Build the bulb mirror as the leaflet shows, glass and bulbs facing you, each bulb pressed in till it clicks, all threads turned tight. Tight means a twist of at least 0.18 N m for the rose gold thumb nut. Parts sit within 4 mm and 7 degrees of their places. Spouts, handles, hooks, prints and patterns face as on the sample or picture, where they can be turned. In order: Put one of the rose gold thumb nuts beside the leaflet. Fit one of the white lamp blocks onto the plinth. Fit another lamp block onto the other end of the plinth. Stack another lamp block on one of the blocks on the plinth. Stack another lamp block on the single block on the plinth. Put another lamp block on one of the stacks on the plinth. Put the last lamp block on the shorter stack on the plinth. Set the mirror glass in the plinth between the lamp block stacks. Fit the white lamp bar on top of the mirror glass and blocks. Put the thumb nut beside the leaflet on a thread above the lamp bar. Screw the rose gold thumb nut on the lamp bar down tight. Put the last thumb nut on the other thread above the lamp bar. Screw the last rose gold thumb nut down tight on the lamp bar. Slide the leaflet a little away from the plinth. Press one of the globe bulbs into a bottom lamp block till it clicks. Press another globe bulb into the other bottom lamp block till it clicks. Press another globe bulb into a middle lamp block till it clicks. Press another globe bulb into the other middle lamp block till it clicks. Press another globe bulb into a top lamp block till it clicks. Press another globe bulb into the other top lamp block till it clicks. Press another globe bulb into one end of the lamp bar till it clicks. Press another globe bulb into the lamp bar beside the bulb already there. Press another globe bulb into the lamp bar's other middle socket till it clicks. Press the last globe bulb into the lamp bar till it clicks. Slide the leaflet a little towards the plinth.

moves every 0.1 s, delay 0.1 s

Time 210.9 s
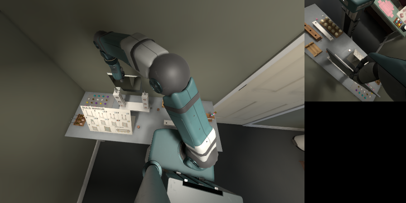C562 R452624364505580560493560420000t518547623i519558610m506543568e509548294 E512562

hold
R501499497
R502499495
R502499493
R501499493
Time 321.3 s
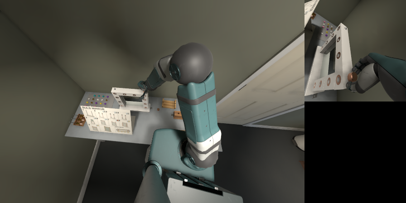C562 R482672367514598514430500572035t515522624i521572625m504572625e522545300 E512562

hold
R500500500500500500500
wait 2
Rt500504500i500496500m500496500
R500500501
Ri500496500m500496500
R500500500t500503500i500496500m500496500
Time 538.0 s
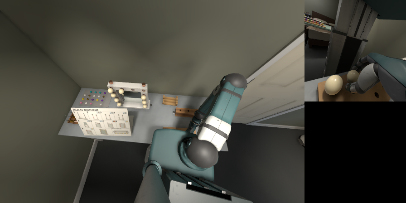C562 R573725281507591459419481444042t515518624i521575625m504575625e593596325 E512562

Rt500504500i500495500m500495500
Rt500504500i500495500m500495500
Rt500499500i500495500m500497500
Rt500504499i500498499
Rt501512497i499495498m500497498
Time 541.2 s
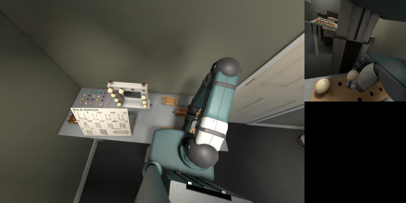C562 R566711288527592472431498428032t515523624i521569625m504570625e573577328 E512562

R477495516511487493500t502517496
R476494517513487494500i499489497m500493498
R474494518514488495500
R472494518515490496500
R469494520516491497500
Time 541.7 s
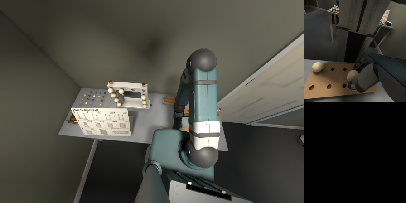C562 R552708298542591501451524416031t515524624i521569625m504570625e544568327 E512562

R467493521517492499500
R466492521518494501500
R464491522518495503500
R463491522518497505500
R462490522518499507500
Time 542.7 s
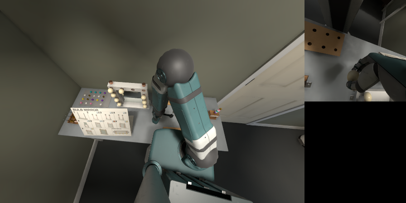C562 R510697322527576559449564442031t515524624i521569625m504570625e514551303 E512562

R461486515513503514500
R462485513512503515500
R464485512511504515500
R466484511511504516500
R468483511510503516500
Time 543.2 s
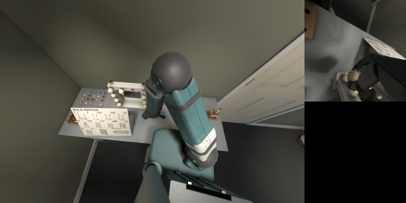C562 R490689331513566574429558460031t515524624i521569625m504570625e510549296 E512562

R470482510510503516500
R471481511509504517500
R473480511509504517500
R475479512508504517500
R478478514508504517500
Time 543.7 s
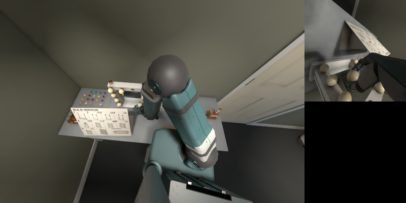C562 R474678337500555584412539474031t515524624i521569625m504570625e508548293 E512562

R480477516507504517500
R481477516507504517500t500517495m500494498
R482477516507504517500
R486481515506503515500
R489485512504503511500
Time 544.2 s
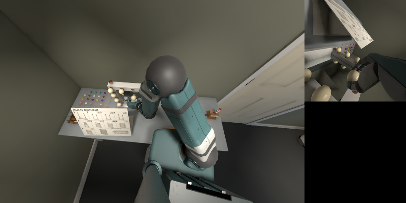C562 R463666346492543590402512485031t514524624i521569625m503570625e507549293 E512562

R492489508503502508500t502514497i500492498m501495499
R496493505502501505500t501511498i500493498m501496499
R498497502
Rt501511498
hold
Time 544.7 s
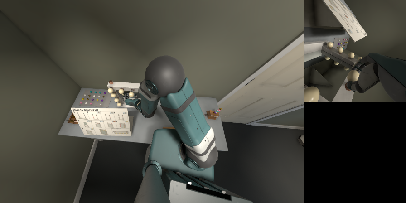C562 R460661349489539592401502488031t514523624i522569625m504570625e507550294 E512562

hold
Rt502518496i499490498m500493498
Rt503521494i499488497m500492497
Rt503523494i499486496m500491497
hold
Ri499485496
hold
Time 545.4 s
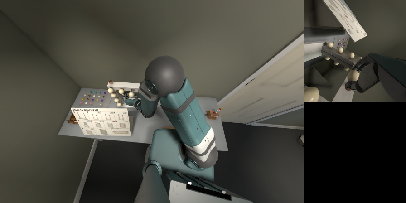C562 R460661349489539592401502488030t515524624i521569625m503570625e506550294 E512562

hold
R502500502
R503500505501501500500
R503500506
R501500505500501500500
R501500504
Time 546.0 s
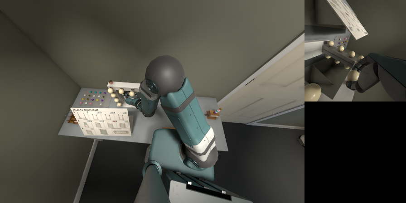C562 R461662351491538592401503489030t515524624i521569625m503569625e507550295 E512562

R501499504
hold
R500500501500500500500
hold
hold
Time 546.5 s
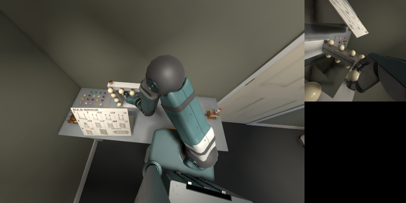C562 R461662353491538592401503490030t515524624i521569625m503569625e507550296 E512562

R501500502
R501500504500501500500
R501500507
R501500508500501500500
R501500508500501500500
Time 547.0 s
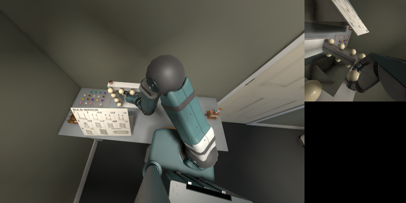C562 R461662355493538592400503491030t515524624i521569625m503569625e507551297 E512562

R501499507500501500500t502523493i499484495m501491497
R502500507t502526492i499482495m501490497
R501500507t502529490i499480494m501489497
Rt502530489i499479493m500488496
hold
R501500506
R501500504
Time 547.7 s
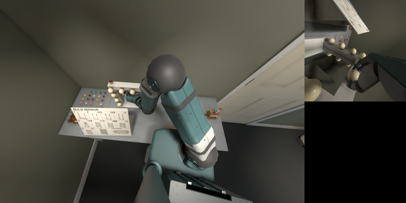C562 R462662356493539592400503491029t516525624i522569625m503569625e508551297 E512562

R501500501
R501500499
R501500497500500500500
hold
R501499498501500500500
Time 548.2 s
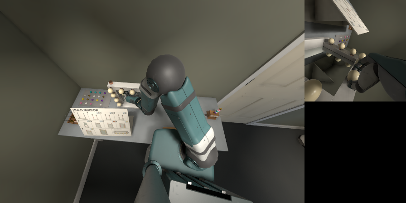C562 R461662354492539592400503491029t515525624i522569625m503569625e507551296 E512562

hold
R501500498500500500500
Rt502523493i499484496m501491497
Rt501508498i500495499m501497499
R500499499t500499500i500501500m500501500
R501499500t500497500i500503500m500503500
R501500501t500496500i500505500m500505500
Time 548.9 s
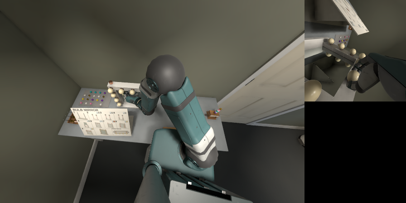C562 R461662355492538592400502491033t515522624i522570625m503570626e507551296 E512562

R501500501t500493500i500509500m500508500
Rt500494500i500506500m501505500
R501500501500500500500t500497500i499502500
hold
hold
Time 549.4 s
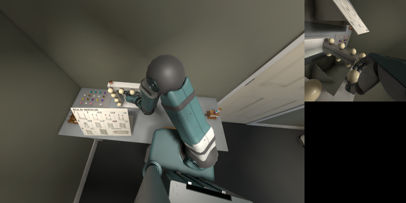C562 R461662355493538592400503491046t515516624i522578625m504577626e507551297 E512562

hold
R501498495
R501496490500499500500
R501495485500498499500
R502496483499497497500
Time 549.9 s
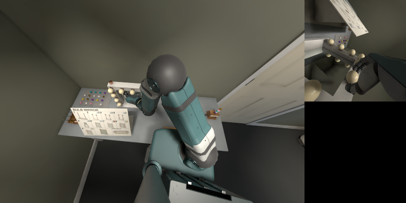C562 R462661352492538592401503490046t515516624i521576625m504577626e508550296 E512562

R505498485497497493500
R507501487495497490500
R512504487493497486500
R516507487492497484500
R520509488492497483500
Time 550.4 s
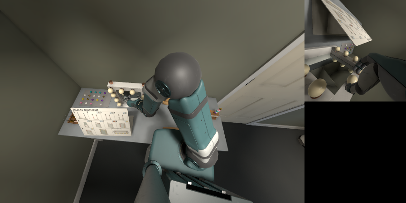C562 R466661344494547588403519483046t515516624i521576625m504577626e512544289 E512562

R523511489491498483500
R526512490490498483500
R527513490490498483500
R529513490489499484500
R531514490489499484500
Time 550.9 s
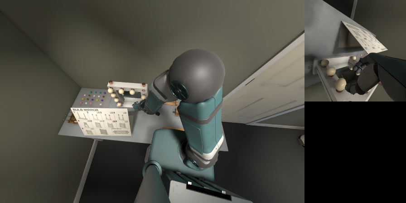C562 R481669337509562578416547473046t515516624i521576625m504577626e520538284 E512562

R532515489489498484500
R534515489488498485500
R536515487487499485500
R538516486487499486500
R539516486486499486500
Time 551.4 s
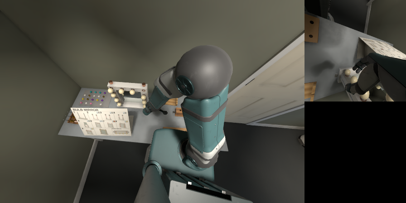C562 R498677331524572565431560460046t515516624i521576625m504577626e522538286 E512562

R541517485485500487500
R543517483485501488500
R545517481484501489500
R545517481483502490500
R545517480483503492500
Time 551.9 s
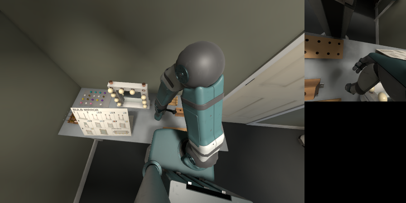C562 R521686321541580544445560443046t515516624i521576625m504577626e524542295 E512562

R544516479483505494500
R542516478482506495500
R539516479483508497500
R537515480483510498500
R535514481484511500500
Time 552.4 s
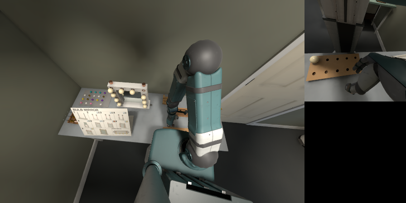C562 R545695308552585512443545431046t515516624i521576625m504577626e534550311 E512562

R533513481485512501500
R531512482486513503500
R529512483487513504500
R528511484488514505500
R527511485489514505500
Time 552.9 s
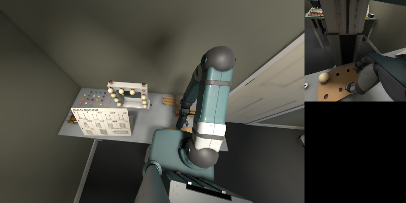C562 R563702297546586478426523437046t515516624i521576625m504577626e555563323 E512562

R526510485490515506500
R525510485491515507500
R525510485492515508500
R525510486493515508500
R524509486494515508500
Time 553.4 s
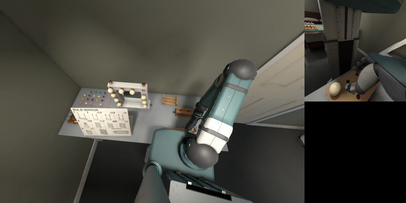C562 R578708287521585451408500461046t515516624i521576625m504577626e588577321 E512562

R523509486495514508500
R520507487496512508500
R516506490497510506500
R511504494498507504500
R506503496499504503500
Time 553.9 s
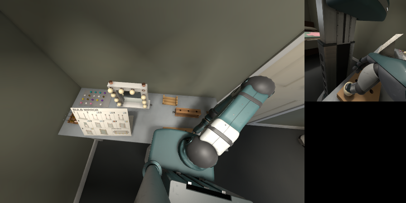C562 R587712281500582443403486481046t515516624i521576625m504577626e605586312 E512562

hold
hold
hold
hold
hold
